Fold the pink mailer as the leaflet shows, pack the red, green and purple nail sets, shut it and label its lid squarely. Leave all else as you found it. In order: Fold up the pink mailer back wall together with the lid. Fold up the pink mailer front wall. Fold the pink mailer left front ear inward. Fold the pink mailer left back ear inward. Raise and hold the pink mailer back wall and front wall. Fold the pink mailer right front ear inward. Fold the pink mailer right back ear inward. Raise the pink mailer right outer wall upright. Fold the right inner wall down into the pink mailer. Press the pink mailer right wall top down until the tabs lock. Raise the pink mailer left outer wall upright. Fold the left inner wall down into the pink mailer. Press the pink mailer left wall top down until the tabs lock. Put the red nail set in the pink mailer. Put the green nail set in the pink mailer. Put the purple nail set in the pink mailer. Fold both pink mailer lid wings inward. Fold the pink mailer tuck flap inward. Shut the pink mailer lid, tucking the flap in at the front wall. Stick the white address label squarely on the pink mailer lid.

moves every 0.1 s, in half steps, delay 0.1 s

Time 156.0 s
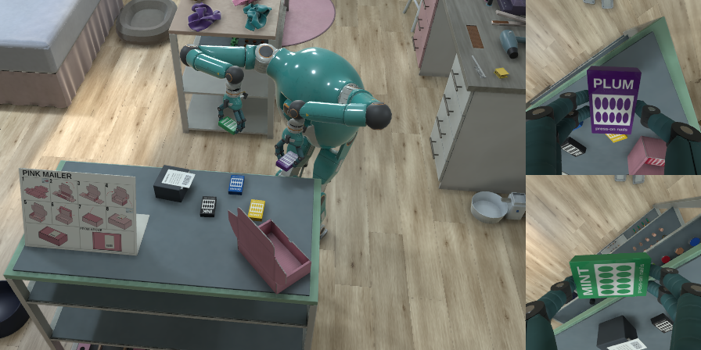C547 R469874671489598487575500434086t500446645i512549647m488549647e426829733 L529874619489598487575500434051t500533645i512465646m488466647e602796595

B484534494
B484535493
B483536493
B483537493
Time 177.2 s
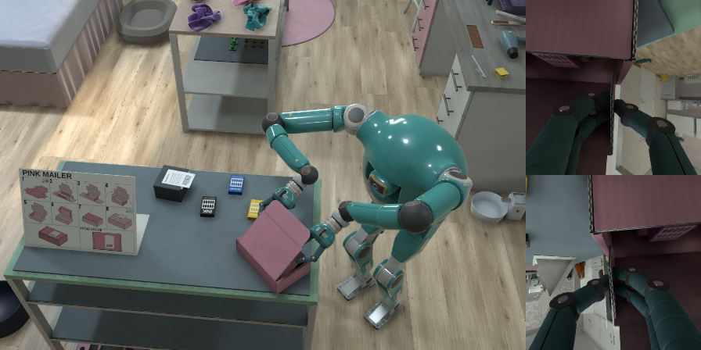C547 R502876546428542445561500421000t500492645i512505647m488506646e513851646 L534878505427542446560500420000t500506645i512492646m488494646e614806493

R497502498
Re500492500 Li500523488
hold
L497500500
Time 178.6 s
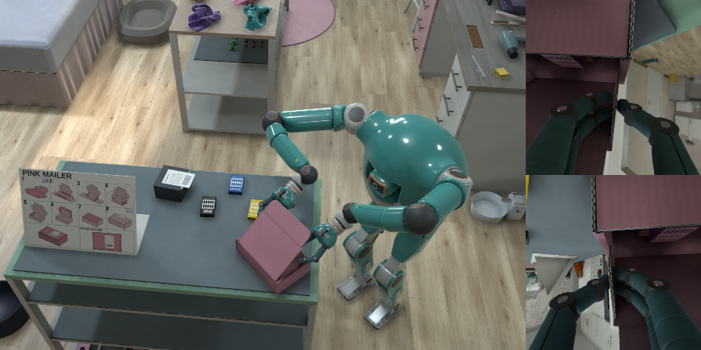C547 R501876546428542445561501421000t500492645i512505647m488506646e513849646 L535877506423542452554504416005t500512646i512489647m488491647e618805490

L522488511518524513500t500528498i500475500m500475500
L532486514521528516500t500527500i500473500m500472500
L535484514520530517500i500480500m500478500
L537484508516530515500
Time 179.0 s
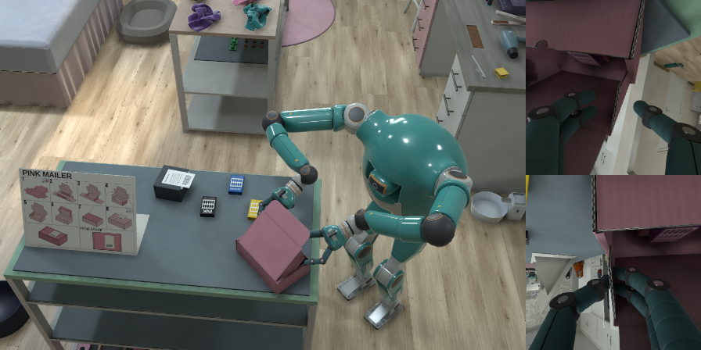C547 R501876546428542445561501421000t500492645i512505647m488506646e513849646 L539875509412539472537519409056t500539645i512465647m488466647e632808481

L537488491514524511500
R498502499 L537494471511516506500
L539500442508506496500t500501500e591498486
L538502423508496486500e581478499
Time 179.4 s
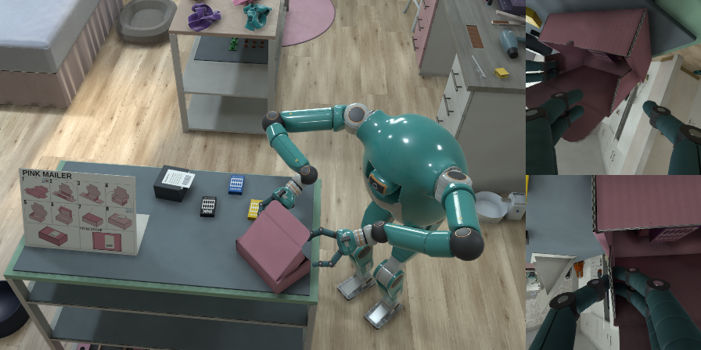C547 R501876546428542445561501421000t500492645i512505647m488506646e513849646 L547872508406533492519532407077t500547645i512454647m488453647e651812473

L522498439512490471500e535448519
L501494463514486458500
L490494483513488460500
L490492490511490468500
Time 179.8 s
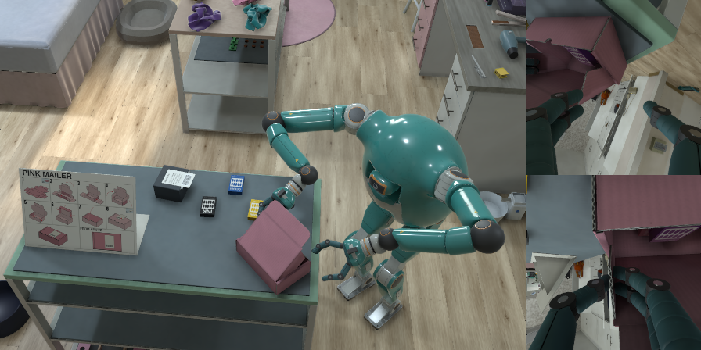C547 R501876546428542445561501421000t500492645i512505647m488506646e513849646 L552872496415552490531534411078t500548645i512453647m488453647e660802477

L493496490509490474500
L493496490508490476500e455434556
L493496490508490476500e462452547
L493496490507492478500e470470533
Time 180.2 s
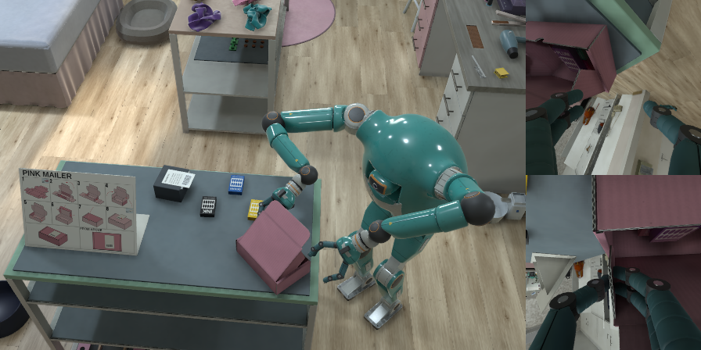C547 R501876546428542445561501421000t500492645i512505647m488506646e513849646 L551871493428569489544533416078t500548645i512453647m488453647e651785488

L494498491509492479500e476484522
L493498492507492480500e481498508
L493498492509492479500e486512495
L491498488511490476500e487530478
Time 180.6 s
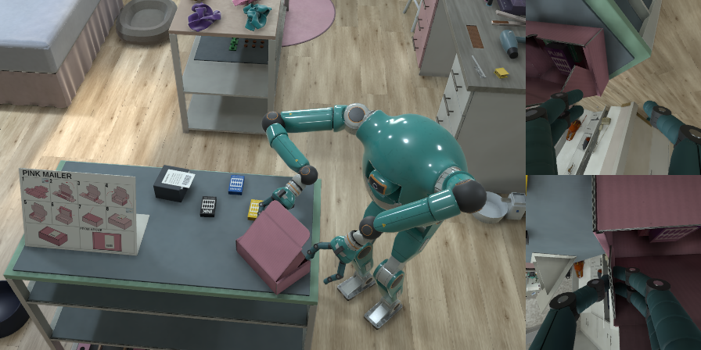C547 R501877546428542445561501421000t500492645i512505647m488506646e513849646 L550870491441580489554529421078t500548645i512453647m488453647e646781493

L488498486521486466500e476554462
L486498485532484464500e467566460
L488504493545486477500
L487508500552486491500
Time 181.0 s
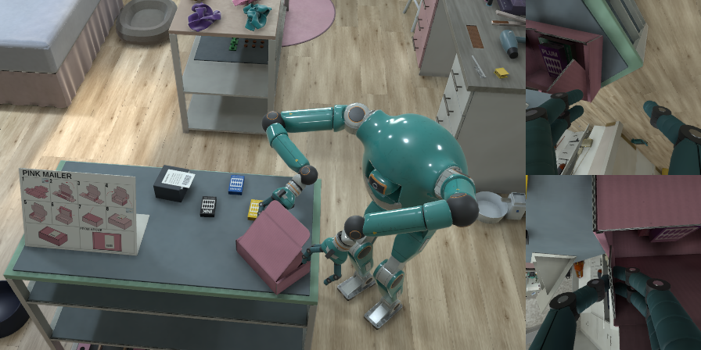C547 R501876546428542445561501421000t500492645i512505647m488506646e513849646 L547870489461592498567527431078t500548645i512453647m488453647e641791486

L486508505555486504500
L488512509556486510500
L490512510555486514500
L488512509554486515500e525584461
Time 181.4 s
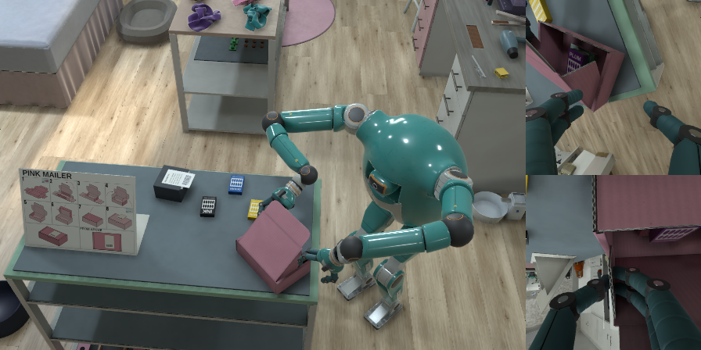C547 R501877546428542445561501421000t500492645i512505647m488506646e513849646 L545872491460587531574550454078t500548645i512453647m488453647e641805479

Re500502500 L488514509555486514500e525602461
Ri500475485 L491516508555486514500e521604469
L490514510555486514500e520604477
L490512510546490512500e515592486
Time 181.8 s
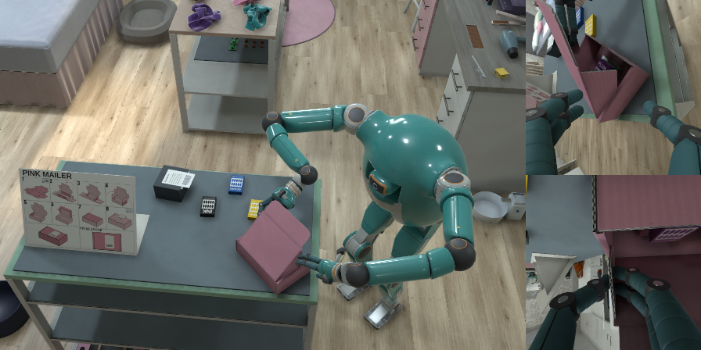C547 R501876546428542445561501421000t500492645i512505647m488506646e513849646 L542874494447563557570570487078t500548645i512453647m488453647e646824471

L494508505527494508500
L499502502
hold
hold
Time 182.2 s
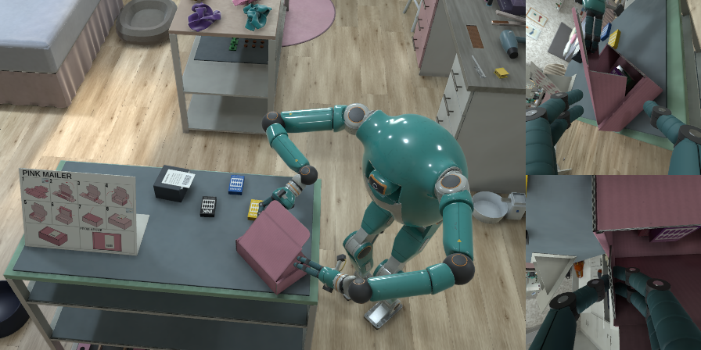C547 R501876546428542445561501421000t500492645i512505647m488506646e513849646 L541875495441547566566574507078t500548645i512453647m488453647e648837469

hold
hold
L499502502
L498502503
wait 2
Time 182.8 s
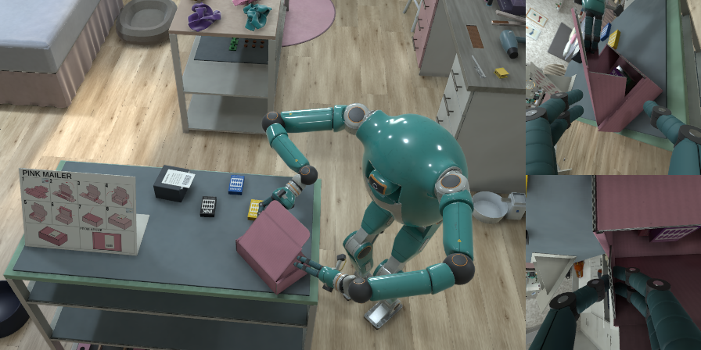C547 R501877546428542445561501421000t500492645i512505647m488506646e513849646 L541875496441547566566574507078t500548645i512453647m488453647e648837469

R498498499502500497500 L488502519
R497494498505500494500 L475502536e485516504
L469502544e479522504
L470504543e478522506
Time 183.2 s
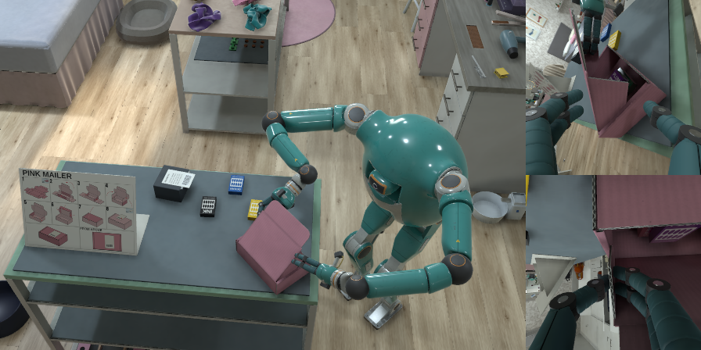C547 R501876546429545446561501421000t500492645i512505647m488506646e512848646 L538875500441547566566574506078t500548645i512453647m488453647e646838470

L472502544e477520507
L471502538e477518507
L477512523500498500500e478516506
L482518507
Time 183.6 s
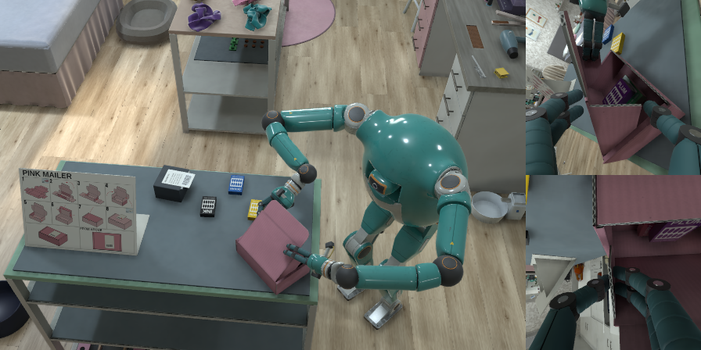C547 R501876546429545446561501421000t500492645i512505647m488506646e512848646 L532876509441547566566574506078t500548645i512453647m488453647e641842471

L485516496
L489518494
L496514495
hold
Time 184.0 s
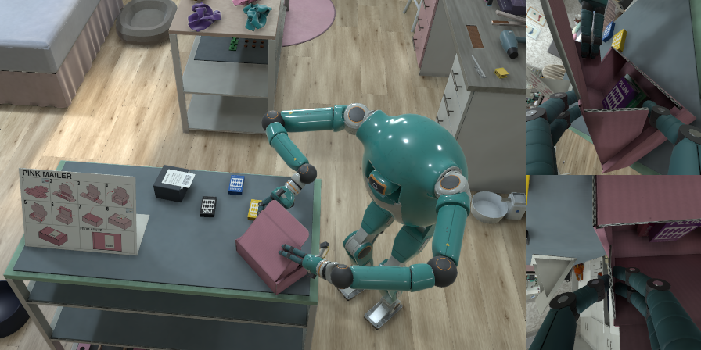C547 R501876546429545446561501421000t500492645i512505647m488506646e512848646 L529878509441547566566574507076t500546645i512453647m488453647e638845472

Lt500503500
Lt500504500
Rt500521488i500481489m500483491 Lt500505500
R500500500t500508497i500493497m500494498 Lt500506500
R502500501t500499500i500501500m500501500 L498508496
R502498501498496499500t500498500i500502500m500502500 Lt500506500
R502498504497494498500t500497499i500503499m500503499 Lt500506500
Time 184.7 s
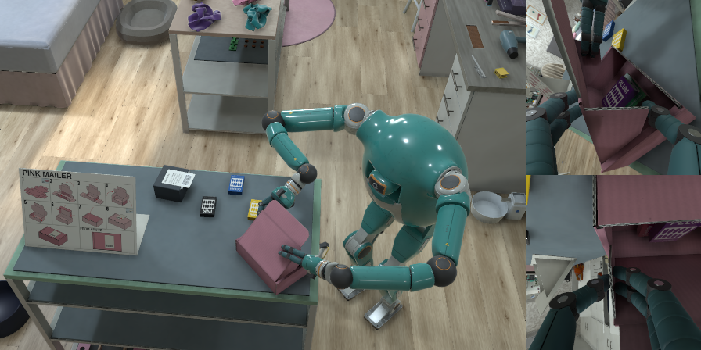C547 R501876546429545446561501421000t500491645i512507647m488507647e512848646 L528878509441547565567574507076t500546646i512453647m488453647e638845472

R502498504495492496500t500497499i500504499m500504499 Lt500506500
R502496504492490494500t500488500i500514499m500512500 Lt500506500
R505496506489484492500t500491501i500512500 Lt500506500
R510494510488480489500t500493501m500508501
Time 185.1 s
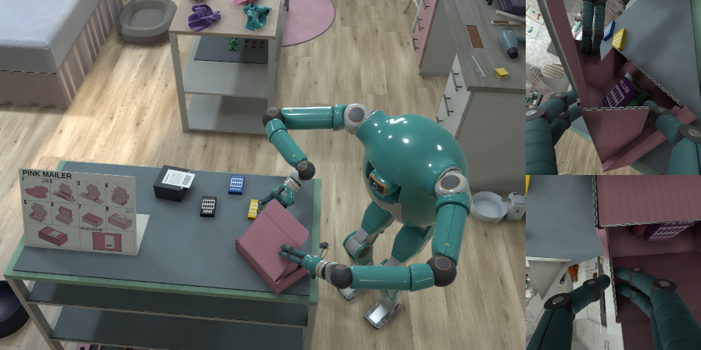C547 R502875547434545440566496425009t500486645i512512646m488512646e513847651 L528878509441547565567574507077t500547646i512453647m488453647e638845472

R515488516484474488500 Lt500506499
R523482523479470484500i500501500
R524482528479470484500 Lt500506499
R518482529481472485500
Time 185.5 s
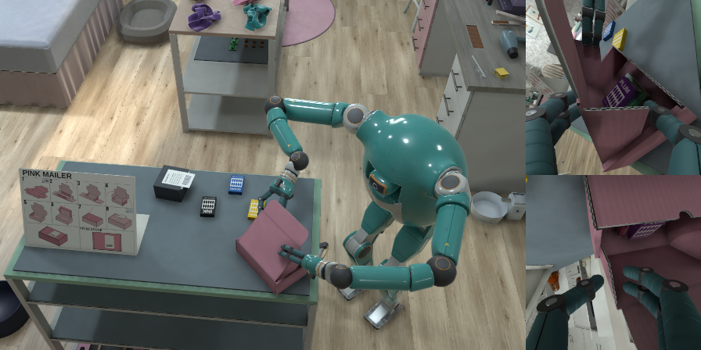C547 R506872550451542424577481439024t500479646i512521647m488520647e516844667 L528878509441547565567574508078t500548646i512453647m488453647e638845472

R502488534484476488500
R481494541490484490500
R455500553502494491500
R436502554513502490500
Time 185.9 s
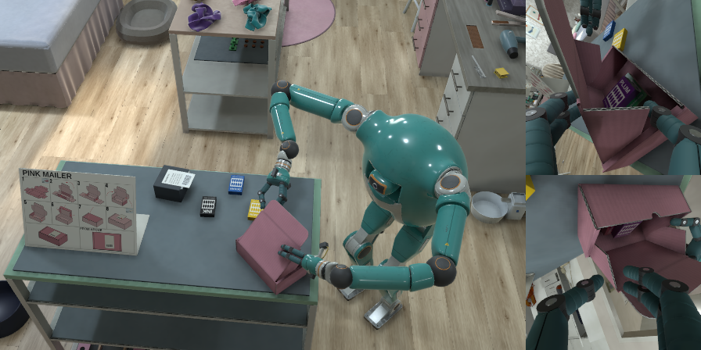C547 R507870558468537413584468456024t500479646i512521647m488520647e522836682 L528878509441547565567574508078t500548645i512453647m488453647e638845472

R446498535521508486500
R467496510526510482500e498458483
R478498499533512477500e485470466
R479496494538514473500e475488451
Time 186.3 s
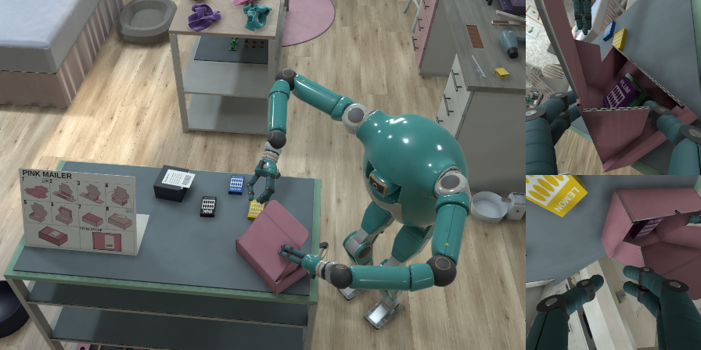C547 R496870566469551420578466448024t500479646i512521647m488520647e526825685 L528878509441547565567574507078t500548645i512453647m488453647e638845472

R480496490542516471500e468494436 Le502514501
R481492488543516470500
R481490488544516468500
R484478488545516471500
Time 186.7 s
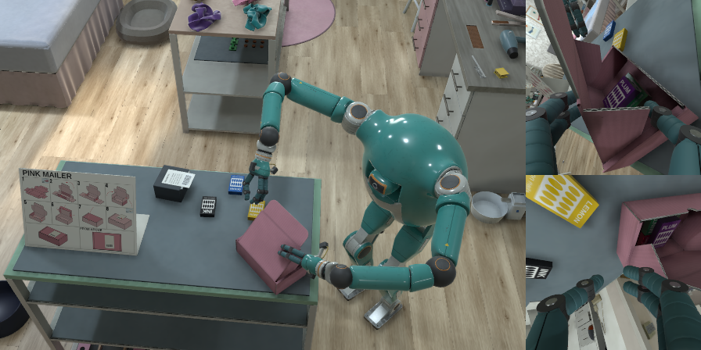C547 R491869565474578443564470429024t500479646i512521647m488520647e519823672 L528878509441547565567574507078t500548645i512453647m488453647e638846473

R491464486544514475500
R508434483536508482500
R528414476528502489500
R550416460519496495500e510450420
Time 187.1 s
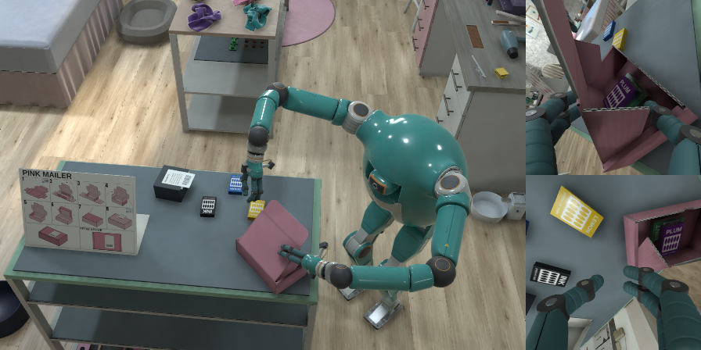C547 R490861563486595471552482417025t500479646i512521647m488520647e515818651 L528878509441547565567574507078t500548645i512453647m488453647e638846473

R568438441513492500500e516450422
R578464426512492501500e518464413
R578490416512494501500e521476403 Lt500506500
R574508408512494501500
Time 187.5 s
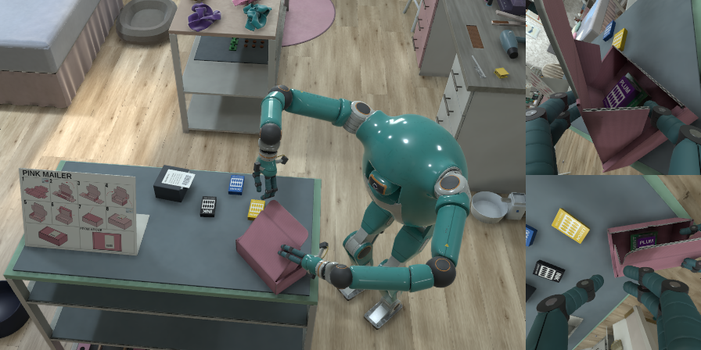C547 R504847551489598482556491418025t500479646i512521647m488520647e518809633 L528878509441547565567574507078t500548645i512453647m488453647e638846472

R570518405510494500500
R568524404510492500500
R560522415507494500500
R535514451504496501500 Lt500505500
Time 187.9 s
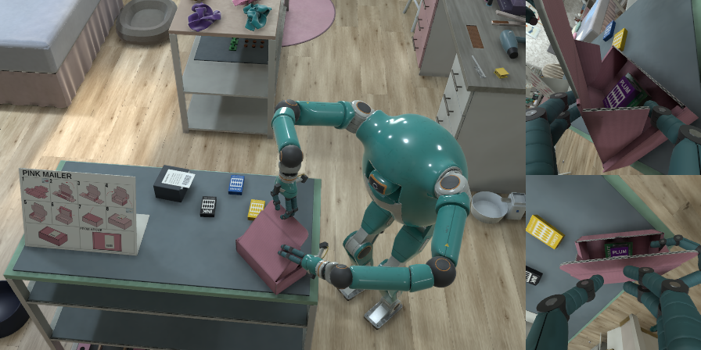C547 R520850531490599490560498420025t500479646i512521647m488520647e525808610 L528878509441547565567574507079t500549646i512453647m488453647e638846472

hold
hold
R497502500
Lt500505499
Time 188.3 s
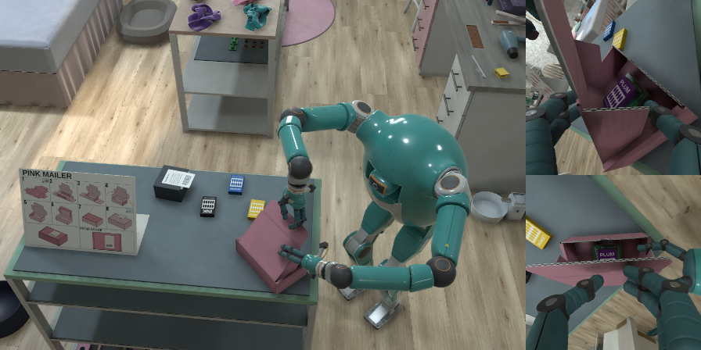C547 R525851525489599492561500421024t500479646i512521647m488520647e528809603 L528878509441547565567574507079t500549646i512453647m488453647e638846472

hold
R497502498 Lt500505499
hold
R500502497
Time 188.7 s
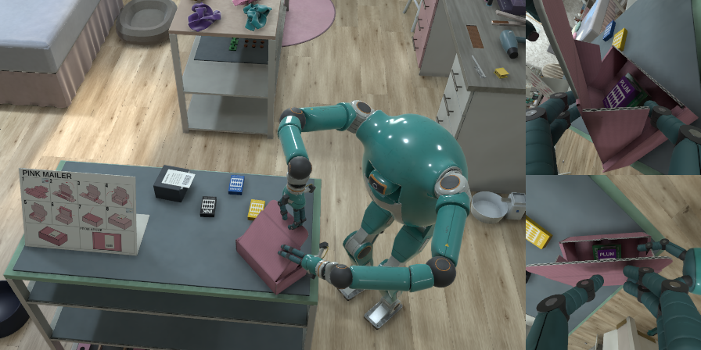C547 R524851525489599492561500421024t500479646i512521647m488520647e528809603 L528878509441547565567574507078t500548645i512453647m488453647e638846472

hold
hold
R511514508e495496514
R522528517
R527534521
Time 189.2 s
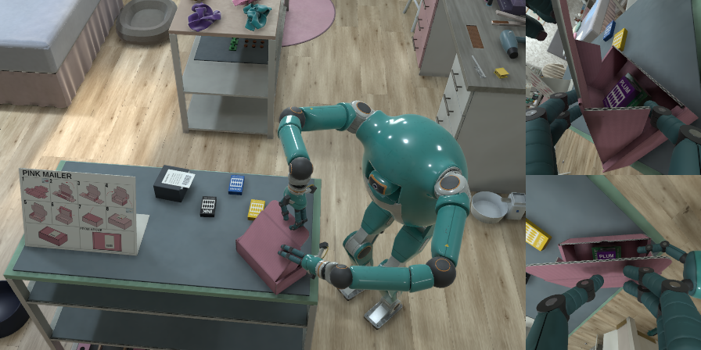C547 R526854526489599492561500421025t500479646i512521647m488520647e528808604 L528878509441547565567574508078t500548645i512453647m488453647e638846472

R525534519
R524538518
R522544517
R514548511 L499514494
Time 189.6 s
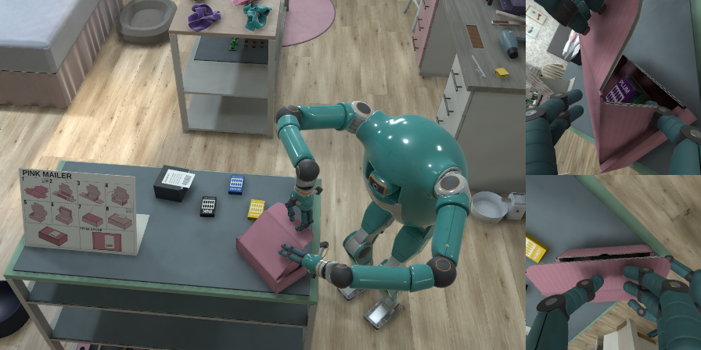C547 R532860530489599491561499421024t500479646i512520646m488520647e525811608 L528878510441547565567574508079t500549645i512453647m488453647e638846472

R506552505
R500552500500500503500t500499500 Lt500505500
R494552498
R494536498500500500500m500503501
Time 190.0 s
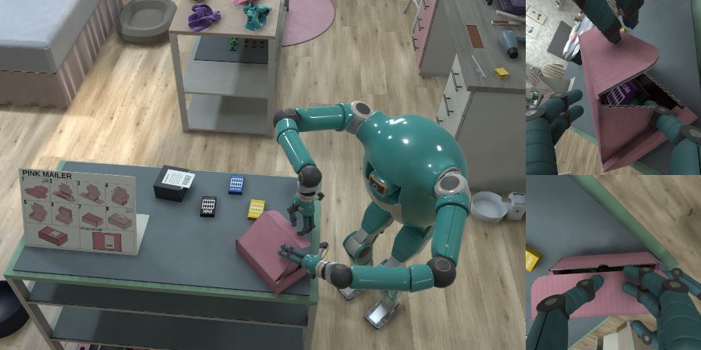C547 R533869532488599490561500421024t500479646i512520646m488518646e523815610 L528878509440547565567574507078t500548645i512453647m488453647e638846472

R495518496500500500500
Rm500504502
Lt500506500
R495506496m500504502
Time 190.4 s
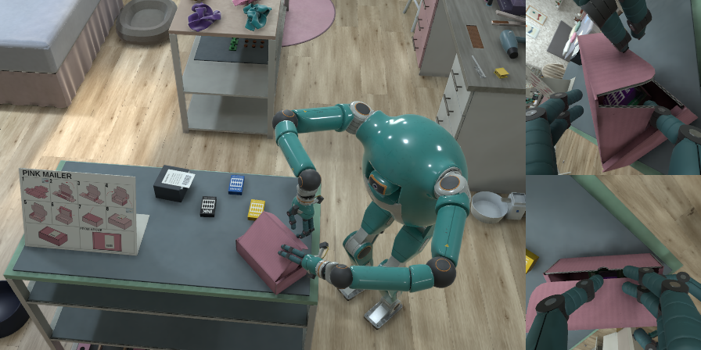C547 R533872531488599490561499421024t500479645i512520646m488518646e522817610 L528878509441547565567574507078t500548645i512453647m488453647e638846472

R484514488498500503500m500505502
R474520478495500506500
R466512472493500510500e504500491
R466500472493500510500m500506502
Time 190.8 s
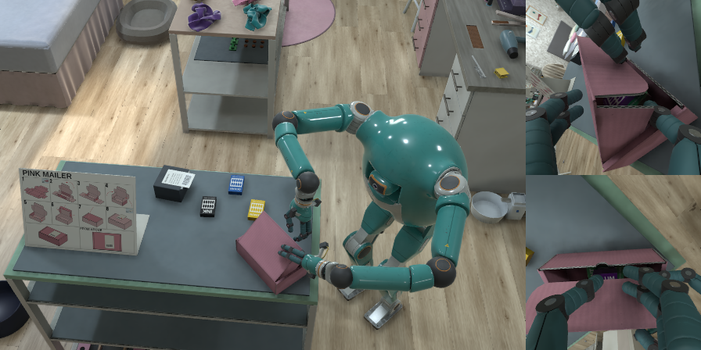C547 R530875529485598488562499421024t500479645i512520646m488519646e522818609 L528878509441547565567574507078t500548646i512453647m488453647e638846472

R477496480
R489504492m500506502
R494502495
hold
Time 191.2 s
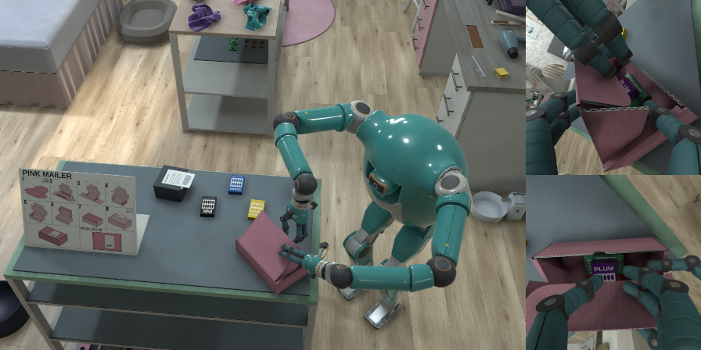C547 R527874526482597485562499421025t500479645i512520646m488520647e523817608 L528878509441547565567574507078t500548646i512453647m488453647e638846473

Rm500505501 L503510500504502495500t500510499i500496500m500496500
L510504503521504473500t500511499
L518498506533506450500t500512499e461510515
R498504499498502503500 L517494498516518449500e438500528
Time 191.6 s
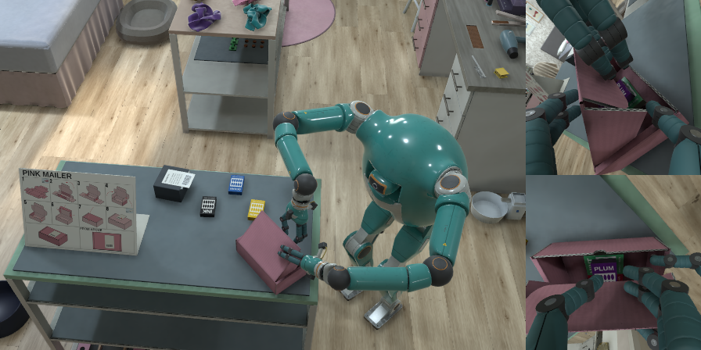C547 R526874526482597485562499421025t500479645i512520646m488521647e523817608 L530878510448548571576563513087t500554646i512449647m488450647e636846473

R502508501496502505500 L513496490488532463500t500504499
R505512504496500505500m500503500 L508498486467538475500t500499500i500502500m500503500
R505514504498500503500m500502500 L504502488460536483500t500494500m500505500
R502508501 L503502492472524491500i500504500m500506500
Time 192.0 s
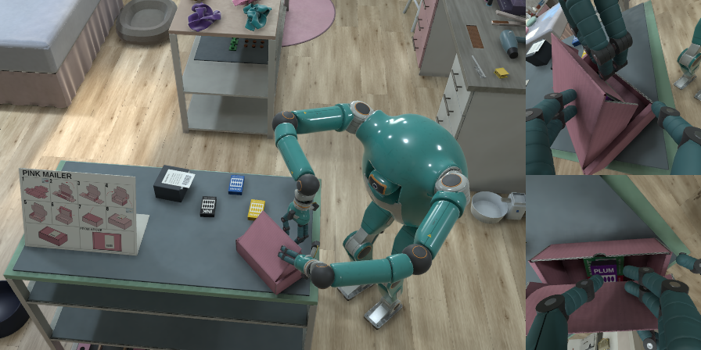C547 R527876527479596483562500421026t500479645i512520646m488522647e522818609 L532877507478566572590542489095t500558645i512446646m488445646e620841481

Lt500496500i500505500m500507500
Rm500501500 Li500506500
Rm500500501 Lm500507501
R497500498499500502500 L504506501496502499500i500507501m500508501
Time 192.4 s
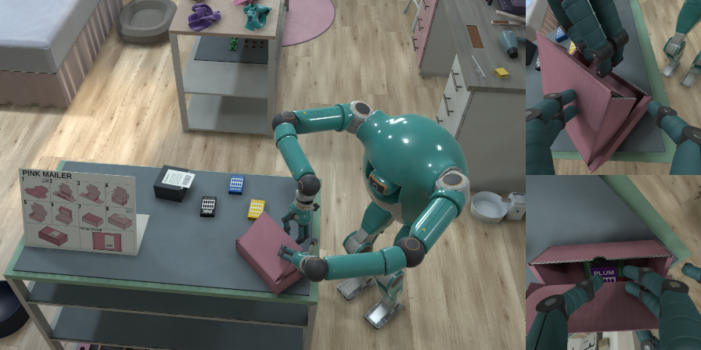C547 R528877527479596483562500421026t500479645i512520646m488523647e522818609 L532877507484572568590539480090t500553645i512446646m488446646e615837485

R502508501498500503500m500499500 L506512502482508501500i500508501m500508501
R508518503496500505500 L508518503468514506500m500509501
R505524504495500506500m500499499 L509522504465512513500i500508501
R502526501495502506500m500499499 L509526504468508519500i500508501
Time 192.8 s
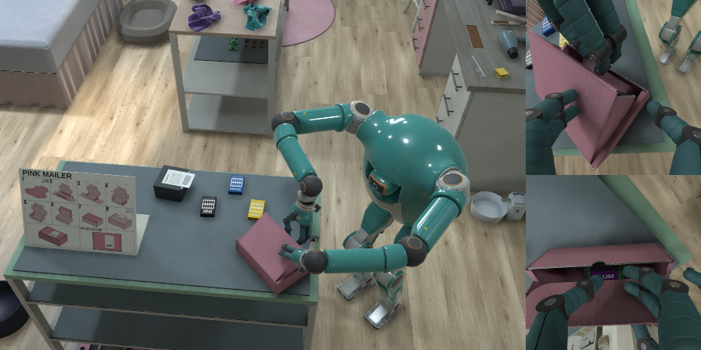C547 R529880528477596482562500422026t500479645i512520646m488522647e521819610 L533879507484581557587539469088t500553645i512447646m488448647e616835484

R502518501495502506500 L509528504474504518500m500507500
R503508502496500505500m500498500 L509530504478502516500e536490479
R504500505496500505500 L509528504480502517500
R504498505496502505500 L508526503484502515500i500508500
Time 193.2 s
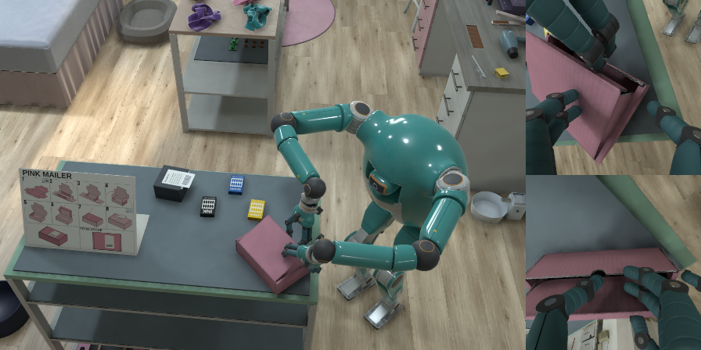C547 R531883529474594479562500422025t500479645i512520646m488521647e521820611 L534883507473587542580544460086t500553645i512448646m488451647e624833479

R502496501 L506520502491502508500m500504500
Lm500503500
Rm500499499 L504510501498502499500i500508501
Lm500502501
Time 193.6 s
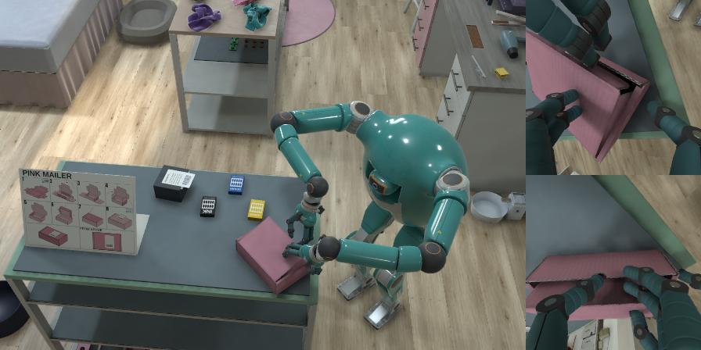C547 R532883530472594479562500421025t500479645i512520646m488521647e520820611 L534885508467587537577547458086t500553645i512448646m488452646e628833477

R498496499 L504510501498502499500m500501501
R508490516 L504516501496502502500i500509501
R515482534 L507524500491502506500
R511476546e491480538 L507528500487502510500m500501500
